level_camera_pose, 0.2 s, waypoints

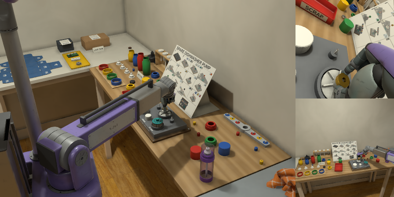R 49 933 1500, -1 100 0, 7 0 100, 3, tips 14 31 122, 16 65 123, 7 33 76, -8 28 68, -16 30 59. Base. Camera 1856, -2 50 87, 100 5 0
R512733625499600500507500600003t500500500i500500500m500500500r500500500l500500500 B500500500

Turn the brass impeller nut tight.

R512733625500600500552500586000t503517494i503483496m500499497r500500497l500501499
